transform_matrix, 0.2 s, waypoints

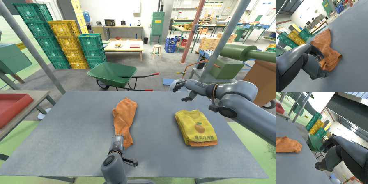R 497 -229 326, 35 24 -91, 74 52 42, 45, tips 16 16 124, 26 77 124, 6 78 124, -15 78 121. L 337 103 47, 17 3 -99, -97 -16 -17, 43, tips 17 -17 124, 26 -76 124, 6 -76 124, -15 -76 121. Base. Head 0 42. Camera 134 0 671, 74 0 -67, 0 -100 0
right matrix: -0.574 0.740 0.350 0.497 0.819 0.524 0.235 -0.229 -0.009 0.422 -0.907 0.326; gripper: 0.045; thumb: 0.016 0.016 0.124; index: 0.026 0.077 0.124; middle: 0.006 0.078 0.124; ring: -0.015 0.078 0.121
left matrix: 0.165 -0.972 0.169 0.337 -0.986 -0.162 0.031 0.103 -0.003 -0.172 -0.985 0.047; gripper: 0.043; thumb: 0.017 -0.017 0.124; index: 0.026 -0.076 0.124; middle: 0.006 -0.076 0.124; ring: -0.015 -0.076 0.121
base: 0.000 0.000 0.000
head: -0.001 0.733

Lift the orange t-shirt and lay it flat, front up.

right index: 0.026 0.078 0.124
left matrix: 0.151 -0.979 0.135 0.338 -0.988 -0.150 0.020 0.106 0.000 -0.137 -0.991 0.073; thumb: 0.016 -0.017 0.124
